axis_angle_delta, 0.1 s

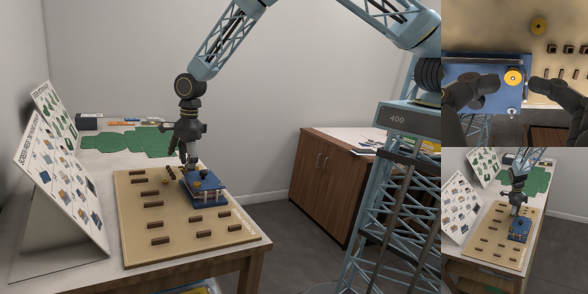R 584 -515 95, 1 0 -100, -23 -97 0, 34, tips 0 -30 158, 30 118 163, 0 28 160, -30 122 159. Camera 1022 241 472, -58 -75 -32, -81 58 9

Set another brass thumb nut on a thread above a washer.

position: 1.8 -1.7 -0.2; rotation: 0.03 0.04 -1.00 6.6; gripper: 3.4; thumb: 0.0 0.0 0.0; index: 0.0 0.5 -0.4; middle: 0.0 0.0 0.0; ring: 0.0 0.2 -0.1
